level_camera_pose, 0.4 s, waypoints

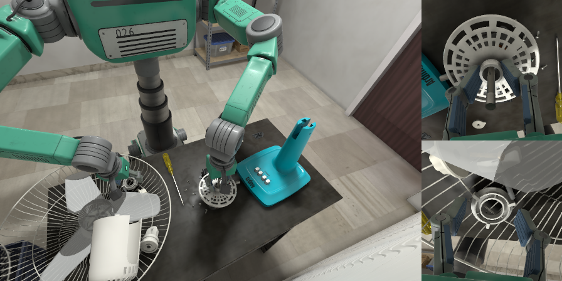R -240 618 349, 11 97 24, -98 14 -11, 63. L 58 564 309, 1 100 -4, -96 0 -30, 26. Base. Camera 649, 5 75 66, 100 -6 0
R440655337511597524402514489063 L515641327501600496404500470026 B500500500

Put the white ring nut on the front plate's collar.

R440655336510597524402513489063 L515642326501600496404500470001
